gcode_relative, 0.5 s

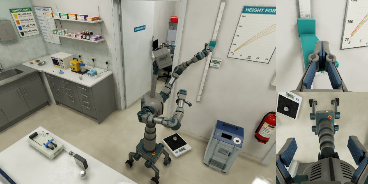R 311 33 1171, 0 0 -100, 0 -100 0, 96. L 348 660 1658, 20 97 16, 98 -21 -1, 0. Base. Camera 668 -1205 2186, -49 69 -54, 82 58 0

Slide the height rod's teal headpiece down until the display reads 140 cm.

T1 G91 G1 X-0.1 Y-0.3 Z0.0
T2 G91 G1 X0.5 Y0.4 Z-101.1
